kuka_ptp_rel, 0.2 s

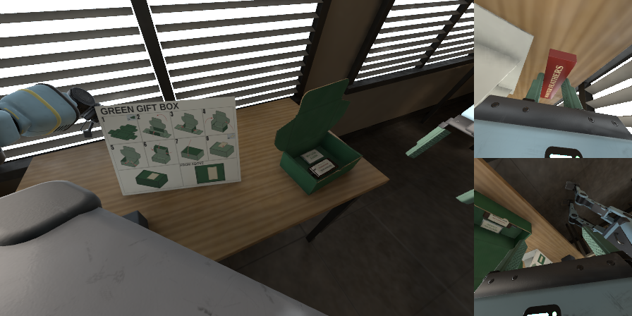R joints 140 46 -114 83 131 -90 102, 512 -262 270, -24 31 -92, -92 -37 12, 110. L joints 106 72 -104 51 134 -61 103, 528 626 70, 39 -34 -86, 67 74 0, 35. Torso joints 430. Base. Head 22 48. Camera 174 29 538, 62 25 -74, 37 -93 0

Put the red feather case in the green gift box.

L: PTP_REL {A1 0.20, A2 0.10, A3 0.16, A4 0.15, A5 -0.32, A6 -0.19, A7 0.27}
L: GRIP(33.8)
